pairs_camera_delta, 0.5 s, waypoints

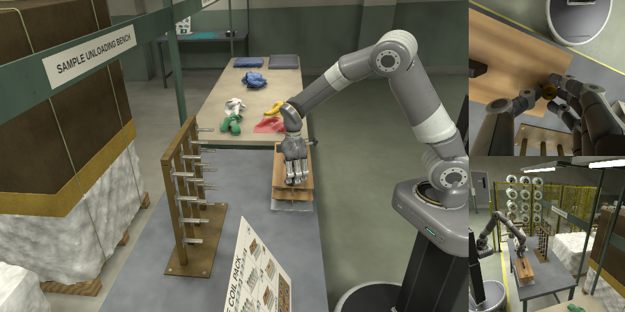R 234 86 1320, 7 90 43, 19 41 -89, 25, tips 0 -21 174, 30 11 174, 0 28 179, -30 12 174. Base. Camera 902, -5 -87 -50

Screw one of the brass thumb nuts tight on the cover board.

position x=+4 y=+0 z=-2 rotation rx=+2.6 ry=+46.4 rz=+26.7 grip=-15 thumb thumb_x=+0 thumb_y=+12 thumb_z=-4 index index_x=+0 index_y=+1 index_z=+1 middle middle_x=+0 middle_y=-21 middle_z=-6 ring ring_x=+0 ring_y=+0 ring_z=+1 | base forward=+0 left=+0 turn_left=+0.0
